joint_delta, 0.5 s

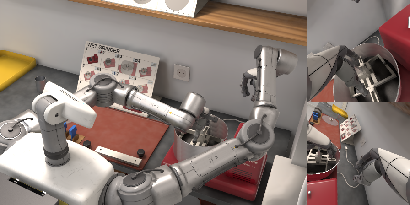R joints 84 58 -49 58 106 -84 -37, 776 -355 319, 0 0 -100, 53 85 0, 20, tips 16 33 134, 26 69 135, 7 69 135, -11 43 72. L joints 95 7 -79 82 55 -90 98, 647 -214 176, 0 2 -100, -100 -7 -1, 104, tips 9 10 133, 25 -111 135, 7 -113 135, -11 -43 71. Torso joints 709. Base. Camera -511 -596 1197, 72 37 -59, 46 -89 1

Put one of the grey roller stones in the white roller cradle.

R500499500500500500501500t501500500i500501500m500500500r500500500 L556553558543560449474500t500500501i500499499m500500500r500500499
